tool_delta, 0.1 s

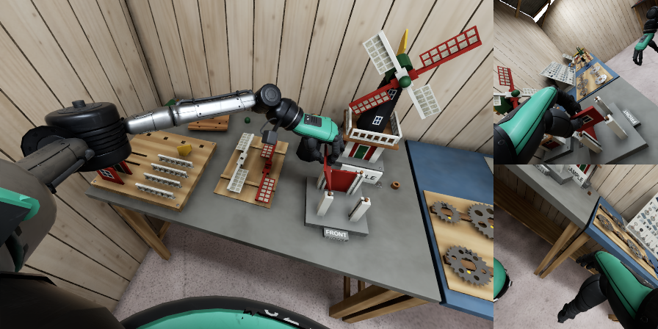R 461 658 -105, -1 100 1, 29 -1 96, 96, tips 15 -12 123, 21 106 124, 4 106 125, -13 107 122, -28 104 102. L 201 414 371, 36 93 -7, -91 37 20, 1, tips 15 -39 124, 24 -54 124, 6 -55 124, -11 -43 56, -22 -42 51. Base. Head 17 49. Camera 1455, 0 76 65, 100 0 0

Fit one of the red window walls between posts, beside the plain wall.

Rt500500500i500500500m500500500r500500500l500500500 L501502498503500500499t503479492i497509497m500507497r500500500l501501500 B500500500 E499499
